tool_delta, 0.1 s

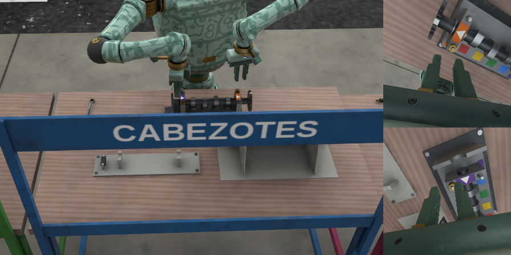R -39 1170 1367, 0 100 2, 9 -2 100, 23. L 194 1165 1448, 0 100 0, -96 0 -29, 20. Base. Camera 1359, 1 70 71, 100 -1 0

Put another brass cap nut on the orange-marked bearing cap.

R559484517500500487500 L484470486500500462500 B500500500
